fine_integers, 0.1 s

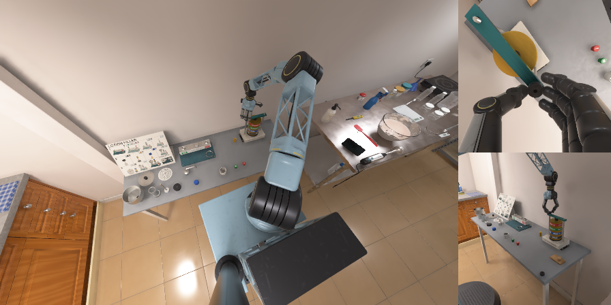R 788 -319 289, 0 0 -100, -70 71 0, 26, tips 0 -24 175, 30 20 177, 0 25 179, -30 20 177. Camera 3 176 1202, 48 -20 -85, -39 -92 0
78841,-31899,28878,-11965,29013,-60,2605,0,-2399,17525,3034,2016,17713,0,2535,17868,-3034,2012,17710

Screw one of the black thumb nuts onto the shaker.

78722,-31967,28857,-5673,30876,-67,1090,0,-1399,17225,3034,1774,17662,0,1589,17653,-3034,1770,17660
